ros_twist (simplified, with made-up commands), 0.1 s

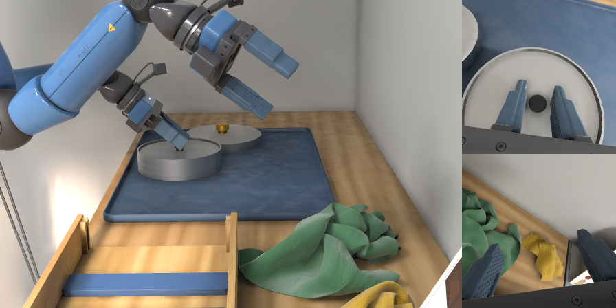R 627 -397 281, 78 -26 -57, 29 -66 69, 94. L 469 132 70, 74 -1 -67, -1 -100 0, 33. Camera 546 -1460 491, 2 96 -27, 100 -2 -2

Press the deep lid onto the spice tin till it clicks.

right_twist: {linear: {x: 0.000, y: 0.000, z: 0.000}, angular: {x: 0.00, y: 0.00, z: 0.00}}
right_gripper: {position: 0.094}
left_twist: {linear: {x: 0.019, y: 0.065, z: 0.098}, angular: {x: 0.01, y: -0.04, z: 0.16}}
left_gripper: {position: 0.053}
